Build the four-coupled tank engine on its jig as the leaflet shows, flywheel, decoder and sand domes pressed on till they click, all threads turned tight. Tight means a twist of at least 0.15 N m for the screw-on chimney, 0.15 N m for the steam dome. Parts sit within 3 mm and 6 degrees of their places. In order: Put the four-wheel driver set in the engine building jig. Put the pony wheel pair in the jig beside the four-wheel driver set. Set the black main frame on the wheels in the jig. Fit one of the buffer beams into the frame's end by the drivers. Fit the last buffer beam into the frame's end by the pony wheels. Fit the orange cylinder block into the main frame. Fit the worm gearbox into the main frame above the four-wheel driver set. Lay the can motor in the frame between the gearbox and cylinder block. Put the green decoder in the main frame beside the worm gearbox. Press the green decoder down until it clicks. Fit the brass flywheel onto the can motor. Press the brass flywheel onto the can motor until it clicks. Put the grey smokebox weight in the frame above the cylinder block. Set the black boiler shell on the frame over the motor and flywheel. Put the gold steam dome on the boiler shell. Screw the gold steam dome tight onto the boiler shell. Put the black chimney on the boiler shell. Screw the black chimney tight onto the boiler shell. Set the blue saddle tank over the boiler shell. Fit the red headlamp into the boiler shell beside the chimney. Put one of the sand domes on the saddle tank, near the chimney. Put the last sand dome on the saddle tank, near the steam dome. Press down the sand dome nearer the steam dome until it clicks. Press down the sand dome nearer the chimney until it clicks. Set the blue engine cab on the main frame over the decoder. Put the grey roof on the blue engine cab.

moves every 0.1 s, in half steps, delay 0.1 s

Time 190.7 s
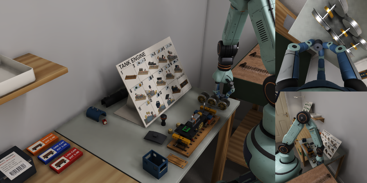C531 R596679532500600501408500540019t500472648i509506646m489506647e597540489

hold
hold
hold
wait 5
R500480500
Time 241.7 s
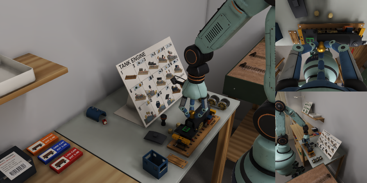C531 R546652460499600503599501517019t500483646i515508646m484509645e583525411

R502504500500608500500
R502504500500598500500
R500502500500560500500
R500502500500524500500
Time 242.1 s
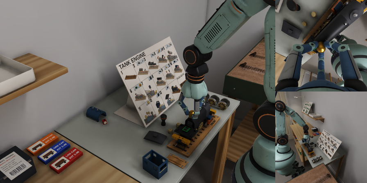C531 R546652460500600503583501444019t500483646i515509646m484509645e582525411

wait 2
Rt500508497i489495495m509493496
Rt500503499i496498499m503498499
Rt500499500i501501500m499500500
Rt500497500i503502500m497502500
Rt500495500i504502500m496502500
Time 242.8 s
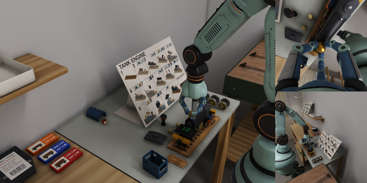C531 R546652460500600503581501442023t500481647i517510647m482510646e582525411

Rt500493500i505503500m494503501
Rt500495500m497502501
Rt500498500m499500501
hold
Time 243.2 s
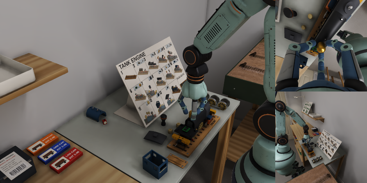C531 R546652460500600503582501442034t500475647i522512647m478513647e582526411

hold
R500500500500492500500
R500500498498454500500
R500500498498414500500
R500498500498398500500
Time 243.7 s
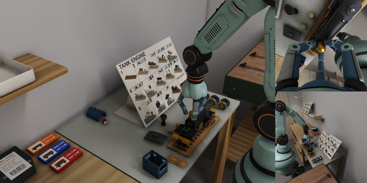C531 R546652460500600502593501463034t500475647i522512647m478512647e582525411

R500498500498394500500
R500498500498392500500
R502498500498392500500
R502500500500392500500
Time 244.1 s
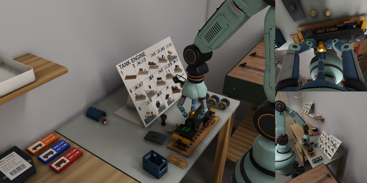C531 R546652459500600501591500541034t500475647i522512647m478512647e582525411

R500500500500394500500
R500500500500394500500
R500500502500394500500
R500500502500394500500
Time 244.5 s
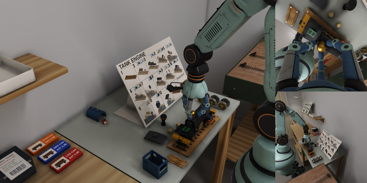C531 R546652459499600501533499594034t500475647i522512647m478512647e583525411

R500500500500394500500
R500500500500392500500
R500500500500392500500
R500500500500394500500
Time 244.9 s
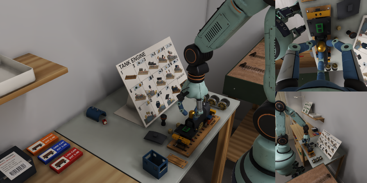C531 R546651460499600501454499589034t500475647i522512647m478512647e583525411

R500500500500392498500
R500500500500394498500
R500500500500392500500
R500500500500392500500
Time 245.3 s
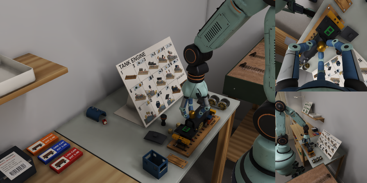C531 R546651460500600501404499529034t500475647i522512647m478512647e582525411

R500500500500394500500
R500500500500392500500
R500500500500394500500
R500500500500392500500
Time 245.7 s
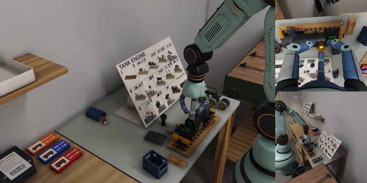C531 R546651460499600501418500442034t500475647i522512647m478512647e582525411

R500500500500392500500
R500500500500394500500
R500500500502392500500
R500500500502392500500
